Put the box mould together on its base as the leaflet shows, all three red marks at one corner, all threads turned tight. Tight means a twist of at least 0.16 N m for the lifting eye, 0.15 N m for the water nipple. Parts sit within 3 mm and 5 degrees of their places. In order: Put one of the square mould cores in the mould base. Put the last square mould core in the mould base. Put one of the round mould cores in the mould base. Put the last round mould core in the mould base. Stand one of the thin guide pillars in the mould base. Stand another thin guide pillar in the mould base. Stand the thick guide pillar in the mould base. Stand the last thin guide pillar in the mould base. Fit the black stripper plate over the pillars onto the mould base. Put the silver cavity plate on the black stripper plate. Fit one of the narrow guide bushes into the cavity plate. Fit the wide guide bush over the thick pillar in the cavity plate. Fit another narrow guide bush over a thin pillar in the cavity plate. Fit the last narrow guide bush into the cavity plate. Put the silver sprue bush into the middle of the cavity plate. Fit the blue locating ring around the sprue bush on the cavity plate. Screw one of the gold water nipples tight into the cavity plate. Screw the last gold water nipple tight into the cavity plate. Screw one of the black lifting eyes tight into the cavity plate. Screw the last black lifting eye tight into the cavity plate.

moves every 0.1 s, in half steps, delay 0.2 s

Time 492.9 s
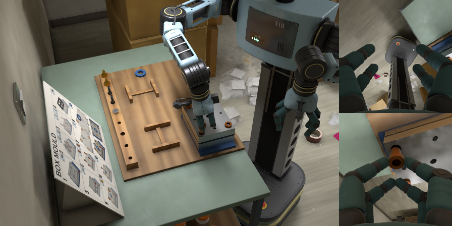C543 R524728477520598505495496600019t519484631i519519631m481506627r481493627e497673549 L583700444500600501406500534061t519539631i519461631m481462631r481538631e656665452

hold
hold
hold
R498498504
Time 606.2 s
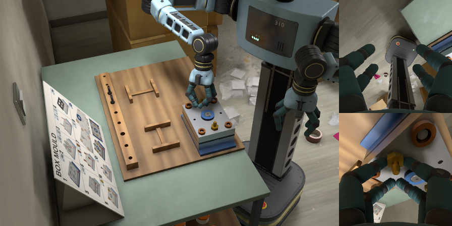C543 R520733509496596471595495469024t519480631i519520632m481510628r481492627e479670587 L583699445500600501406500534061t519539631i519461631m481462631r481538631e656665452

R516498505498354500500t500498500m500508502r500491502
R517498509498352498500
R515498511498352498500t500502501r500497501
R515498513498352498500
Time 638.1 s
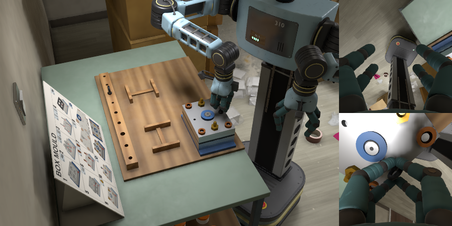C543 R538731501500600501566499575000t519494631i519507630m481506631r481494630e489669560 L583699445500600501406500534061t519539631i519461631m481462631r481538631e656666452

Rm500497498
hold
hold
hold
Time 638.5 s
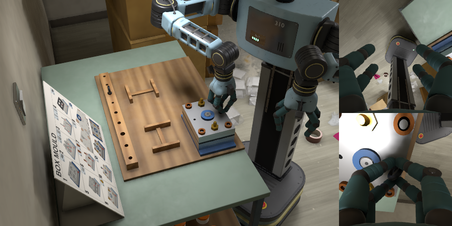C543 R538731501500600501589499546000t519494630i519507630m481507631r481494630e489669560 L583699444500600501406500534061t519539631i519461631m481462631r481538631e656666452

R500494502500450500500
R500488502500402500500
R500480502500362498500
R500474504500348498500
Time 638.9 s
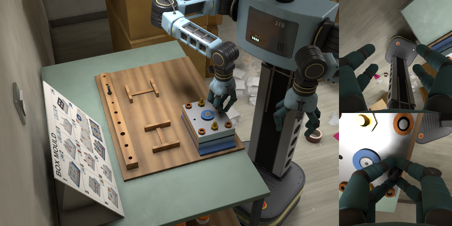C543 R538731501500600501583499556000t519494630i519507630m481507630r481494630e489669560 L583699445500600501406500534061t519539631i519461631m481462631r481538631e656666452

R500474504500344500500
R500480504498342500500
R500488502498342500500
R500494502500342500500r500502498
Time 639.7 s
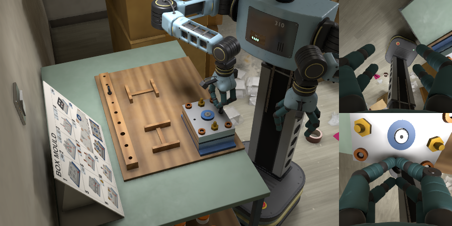C543 R538726501499600501432499573000t519494630i519507630m481507630r481493630e489670559 L583699445500600501406500534061t519539631i519461631m481462631r481538631e656665452

R500506504500340500500
R500512502500340498500
R500522504500342498500
R500530504500358498500
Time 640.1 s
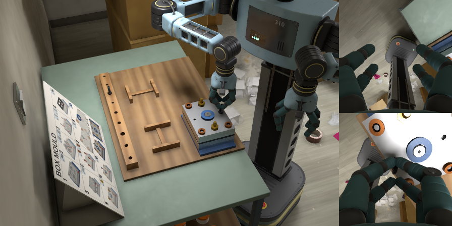C543 R538726501498600500400498494000t519494630i519507630m481506630r481493630e489672559 L583699445500600501406500534061t519539631i519461631m481462631r481538631e656665452

R498524504498440500500
R500516504498534500500
R500506502500610500500e502496498
R500502502500644500500
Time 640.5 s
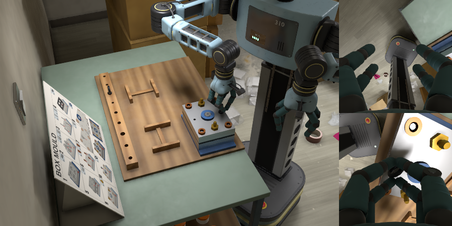C543 R538730501499600499423499436000t519494630i519507630m481506630r481493630e489675560 L583699445500600501406500534061t519539631i519461631m481462631r481538631e656665452

R498500502500656500500
R498500504500658500500
R498500504500658500500
R500500504500658500500
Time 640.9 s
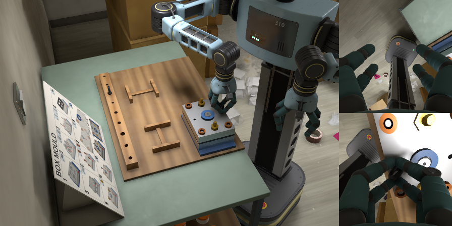C543 R538731501499600500400499508000t519493631i519506630m481506630r481493630e489674560 L583699444500600501406500534061t519539631i519461631m481462631r481538631e656665452

R500498504500658500500t500502499i500498499m500496499
R500498504500658500500
R500500502500658500500
R500500502500658502500e502490498
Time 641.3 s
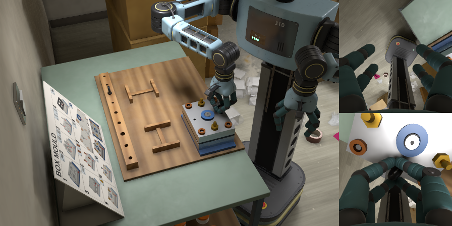C543 R538731501500600501443499582000t519493631i519506630m481506630r481493630e489674560 L583699444500600501406500534061t519539631i519461631m481462631r481538631e656665452

R500500502500660502500
R500500504500660500500
R500500504500660500500
R498498504500642500500
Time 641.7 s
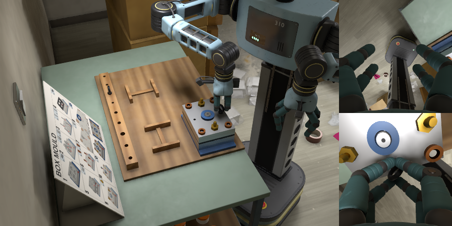C543 R538731501500600501527499596000t519493630i519506630m481506631r481493630e489673560 L583699445500600501406500534061t519539631i519461631m481462631r481538631e656665452

R500494504500560500500i500498499
R500488504500466500500
R500480502500390500500
R500474502500356500500m500497498
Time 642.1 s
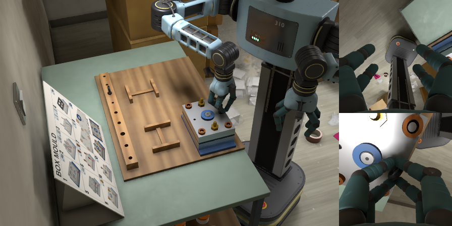C543 R538731501500600501578499562000t519493630i519507630m481506631r481493630e489672560 L583700444500600501406500534061t519539631i519461631m481462631r481538631e656665452

R500476502500344500500
R500480502500342500500
R500488504500342500500
R500494504500342500500
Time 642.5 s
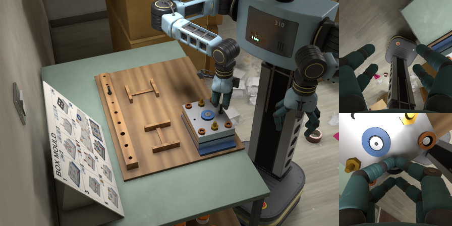C543 R538727501500600501513499599000t519493630i519507630m481506630r481493630e489672560 L583699445500600501406500534061t519539631i519461631m481462631r481538631e656665452

R500498504500342500500
R498498504500342500500
R498498504500342500500e498502502
R500500504500342500500
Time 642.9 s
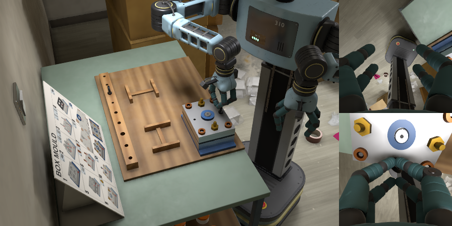C543 R538726501499600501432499573000t519493630i519507630m481506630r481493630e489673559 L583699445500600501406500534061t519539631i519461631m481462631r481538631e656665452

R500506502500342498500
R500512502500342498500
R500522502500342498500
R498530504498350500500i500497499
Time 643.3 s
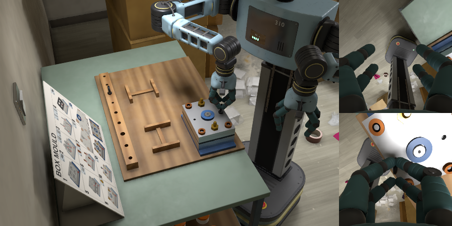C543 R538727501499600500400499494000t519493630i519507630m481506630r481493630e489674560 L583699445500600501406500534061t519539631i519461631m481462631r481538631e656665452

R500526504498390500500
R500514504498438500500
hold
hold
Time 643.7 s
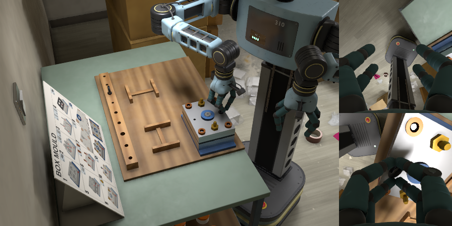C543 R538731501499600499432499427000t519493630i519507630m481506630r481493630e489676560 L583699445500600501406500534061t519539631i519461631m481462631r481538631e656665452

Rm500496499
hold
R500500502500526500500
R500500502500574500500
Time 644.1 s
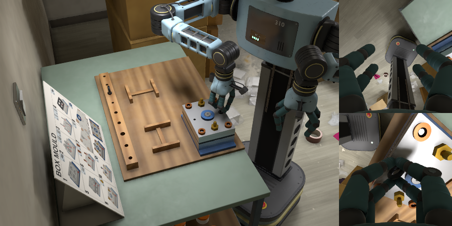C543 R538731501500600499436499423000t519493630i519507630m481506630r481493630e489676560 L583699445500600501406500534061t519539631i519461631m481462631r481538631e656665452

R500500502500618500500
R500500504500644500500t500503499e504494496
R500500504500654500500
R500500504500658500500
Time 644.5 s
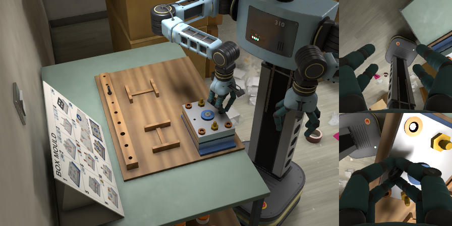C543 R538731501499600499411499455000t519493630i519506630m481506631r481493630e489676560 L583699445500600501406500534061t519539631i519461631m481462631r481538631e656665452

R498500504500658500500t500502499
R498500504500658500500
R498500504500658500500
R500500504500658500500
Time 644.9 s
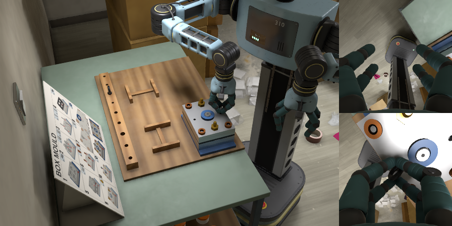C543 R538731501499600500408499540000t519494630i519506630m481506631r481493630e489676560 L583699444500600501406500534061t519539631i519461631m481462631r481538631e656665452

R500498504500660500500
R500498504500660500500e504494496
R500500504500658500500m500497498
R500500502500658500500
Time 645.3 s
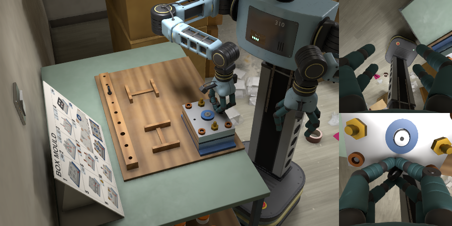C543 R538731501500600501473499596000t519493630i519506630m481506631r481493630e489676560 L583699444500600501406500534061t519539631i519461631m481462631r481538631e656665452

R500500502500658500500
R500500502502658500500
R500496504t500502499
R500492504500512500500
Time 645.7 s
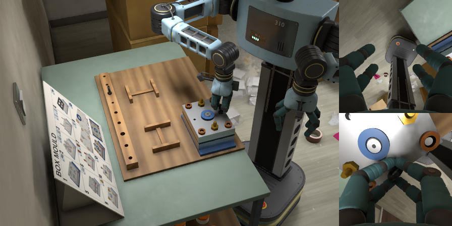C543 R538731501500600500557499582000t519493630i519506630m481506630r481493630e489675560 L583699445500600501406500534061t519539631i519461631m481462631r481538631e656665452

R500484504500424500500
R500476504500370500500
R500474502500348500500
R500476502500342500500
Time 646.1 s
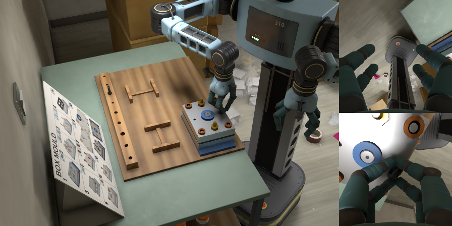C543 R538730501501600501563499578000t519493630i519506630m481506630r481493630e489675560 L583699445500600501406500534061t519539631i519461631m481462631r481538631e656665452

R500484502500342500500
R500492504500342500500
R500496504498342500500
R498498504498342498500
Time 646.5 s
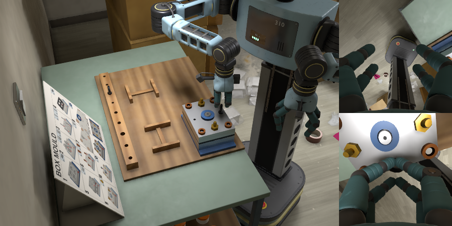C543 R538726501499600501481498598000t519493630i519506630m481506630r481493630e489674559 L583699444500600501406500534061t519539631i519461631m481462631r481538631e656665452

R498498502500342500500
R498500502500342500500
R500502502500342500500
R500508504500342500500e498504502
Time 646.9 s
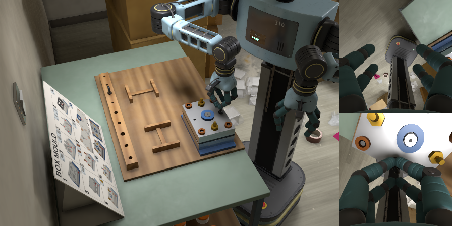C543 R538726501499600501412499547000t519493630i519506630m481506630r481493630e489675559 L583699445500600501406500534061t519539631i519461631m481462631r481538631e656665452

R500516504500342500500e498508502
R500528504500340500500e496512502
R500530504500394498500e496512504
R500520502500488498500
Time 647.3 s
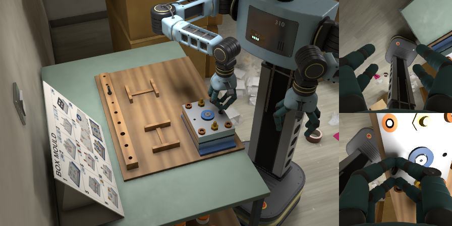C543 R538728501499600500408499462000t519493630i519506630m481506630r481493630e489676560 L583699445500600501406500534061t519539631i519461631m481462631r481538631e656665452

R500510502500578500500
R500502502500630500500
R500500504500650500500
R500500504500656500500
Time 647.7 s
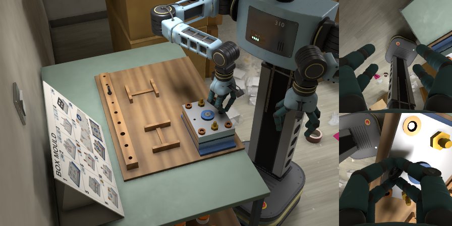C543 R538731501499600500410499456000t519493630i519506630m481507630r481493630e489677559 L583699445500600501406500534061t519539631i519461631m481462631r481538631e656665452

R498500504500658500500
R500500504500660502500i500498499
R500500504500660502500
R500500504500658502500
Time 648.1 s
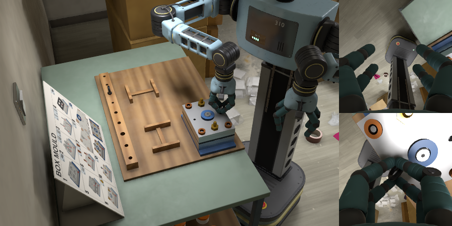C543 R538731501500600501408499539000t519493630i519506630m481507630r481494630e489677559 L583700444500600501406500534061t519539631i519461631m481462631r481538631e656665452

R500500504500658500500
R500500504500658500500
R500500504500660500500t500502499
R500500504500660500500
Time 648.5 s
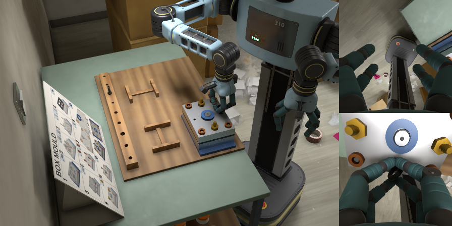C543 R538731501500600501472499596000t519493630i519506630m481507630r481494630e489678559 L583699444500600501406500534061t519539631i519461631m481462631r481538631e656665452

R500500504500658500500
R500500502500658500500
R500500502500632500500
R498500502500586500500
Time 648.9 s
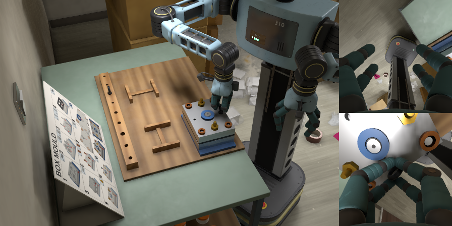C543 R538731501501600501557499582000t519493630i519506630m481507630r481494630e489678560 L583699445500600501406500534061t519539631i519461631m481462631r481538631e656665452

hold
hold
R500500504i500498499
hold
